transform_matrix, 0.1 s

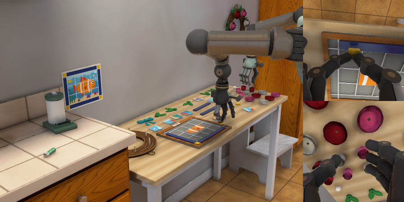R 655 -361 825, 1 1 -100, 15 99 1, 39, tips 0 -29 145, 23 27 146, 0 27 146, -23 27 146. L 450 168 787, 0 0 -100, -15 99 1, 2, tips 0 9 145, 23 -78 145, 0 -11 146, -23 -86 142. Base. Camera -526 1436 1410, 72 -62 -32, -66 -75 -3
right matrix: -0.988 0.152 0.013 0.655 0.152 0.988 0.007 -0.361 -0.012 0.009 -1.000 0.825; gripper: 0.039; thumb: 0.000 -0.029 0.145; index: 0.023 0.027 0.146; middle: 0.000 0.027 0.146; ring: -0.023 0.027 0.146
left matrix: -0.989 -0.150 -0.003 0.450 -0.150 0.989 0.005 0.168 0.002 0.005 -1.000 0.787; gripper: 0.002; thumb: 0.000 0.009 0.145; index: 0.023 -0.078 0.145; middle: 0.000 -0.011 0.146; ring: -0.023 -0.086 0.142
base: 0.000 0.000 0.000

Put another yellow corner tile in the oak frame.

right matrix: -0.988 0.152 0.013 0.655 0.152 0.988 0.006 -0.361 -0.012 0.008 -1.000 0.825; thumb: 0.000 -0.030 0.145; index: 0.023 0.028 0.146; middle: 0.000 0.028 0.146; ring: -0.023 0.028 0.146
left matrix: -0.990 -0.142 0.003 0.455 -0.142 0.990 0.001 0.132 -0.004 0.001 -1.000 0.774; gripper: 0.000; thumb: 0.000 -0.002 0.139; index: 0.023 -0.079 0.145; middle: 0.000 0.009 0.137
